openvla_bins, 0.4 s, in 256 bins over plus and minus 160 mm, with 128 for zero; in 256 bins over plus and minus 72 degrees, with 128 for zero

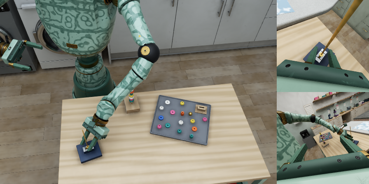R -465 -154 1225, 96 25 -9, -26 84 -47, 110. L -233 240 1237, -47 85 21, -76 -52 38, 35. Base. Camera 1204, 0 -60 -80

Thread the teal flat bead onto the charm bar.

128 128 128 128 128 128 255 131 125 130 128 128 128 92 128 128 128
